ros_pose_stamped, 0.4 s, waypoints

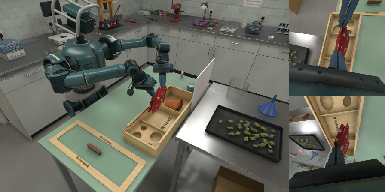R 584 -28 236, 29 45 -84, -95 0 -32, 2. L 582 74 235, 29 -45 -85, -95 -1 -32, 2. Base. Camera 962 -658 763, -46 66 -59, 82 57 0
right_pose: {position: {x: 0.5843, y: -0.0276, z: 0.2360}, orientation: {x: -0.706, y: 0.651, z: 0.050, w: 0.276}}
right_gripper: {position: 0.0025}
left_pose: {position: {x: 0.5820, y: 0.0744, z: 0.2353}, orientation: {x: 0.655, y: -0.703, z: 0.273, w: 0.050}}
left_gripper: {position: 0.0024}
base: {forward: 0.0000, left: 0.0000, turn_left: 0.000}

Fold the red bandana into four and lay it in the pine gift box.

right_pose: {position: {x: 0.6621, y: -0.0300, z: 0.2093}, orientation: {x: -0.708, y: 0.633, z: 0.009, w: 0.313}}
right_gripper: {position: 0.0050}
left_pose: {position: {x: 0.6605, y: 0.0737, z: 0.2104}, orientation: {x: 0.636, y: -0.705, z: 0.314, w: 0.010}}
left_gripper: {position: 0.0056}
base: {forward: -0.0001, left: -0.0001, turn_left: 0.000}
